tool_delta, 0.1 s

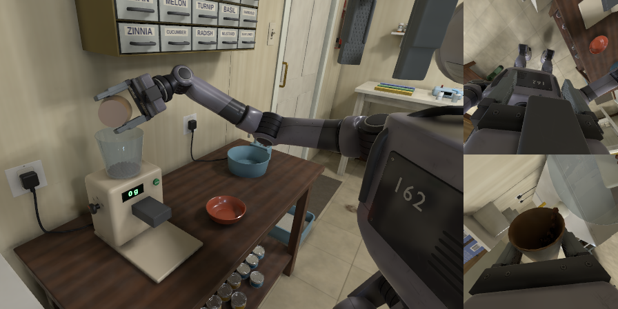R -261 198 593, -64 27 -72, 45 89 -7, 71. L 163 24 317, 0 100 0, -16 0 99, 94. Camera 1282, 3 43 90, 100 -7 0

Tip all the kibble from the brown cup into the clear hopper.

R504498497505494512490 L500500500
